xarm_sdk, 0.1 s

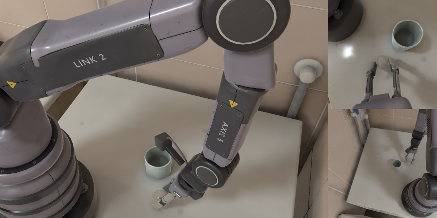R 229 87 34, -46 8 -88, 17 98 0, 32. Camera 349 -262 669, -23 66 -72, 94 33 0
arm.set_servo_cartesian([228.6, 86.6, 34.4, -179.9, -28.1, 169.9])
arm.set_gripper_position(291)

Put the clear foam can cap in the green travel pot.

arm.set_servo_cartesian([227.4, 87.3, 51.8, -179.9, -28.1, 173.6])
arm.set_gripper_position(268)
